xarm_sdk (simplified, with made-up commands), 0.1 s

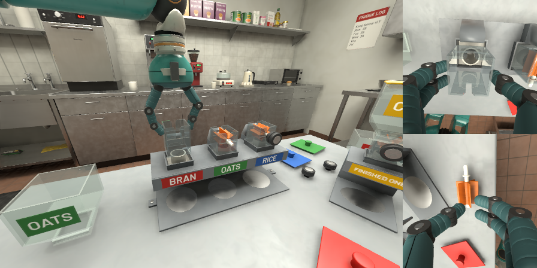R 355 -520 82, 25 8 -96, -93 -27 -27, 12, tips 0 -15 145, 12 14 146, -12 15 147. L 523 61 228, 0 0 -100, 34 -94 0, 53, tips 0 35 145, 12 -35 146, -12 -35 146. Base. Head 0 23. Camera 201 0 342, 92 0 -39, 0 -100 0
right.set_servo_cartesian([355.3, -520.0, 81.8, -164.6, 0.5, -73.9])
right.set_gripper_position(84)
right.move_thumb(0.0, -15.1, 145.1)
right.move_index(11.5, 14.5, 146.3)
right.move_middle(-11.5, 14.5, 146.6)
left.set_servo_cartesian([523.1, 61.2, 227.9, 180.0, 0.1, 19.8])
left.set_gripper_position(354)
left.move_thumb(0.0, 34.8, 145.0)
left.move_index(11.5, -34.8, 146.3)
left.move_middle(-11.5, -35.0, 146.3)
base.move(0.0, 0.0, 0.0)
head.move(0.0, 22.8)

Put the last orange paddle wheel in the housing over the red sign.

right.set_servo_cartesian([354.2, -520.1, 78.7, -165.2, 0.2, -74.4])
right.move_thumb(0.0, -16.1, 145.6)
right.move_index(11.5, 14.6, 146.2)
right.move_middle(-11.5, 14.3, 147.1)
left.set_servo_cartesian([523.0, 61.2, 228.0, 180.0, 0.1, 19.8])
left.set_gripper_position(253)
left.move_thumb(0.0, 18.1, 141.2)
left.move_index(11.5, -20.3, 143.5)
left.move_middle(-11.5, -21.5, 143.6)
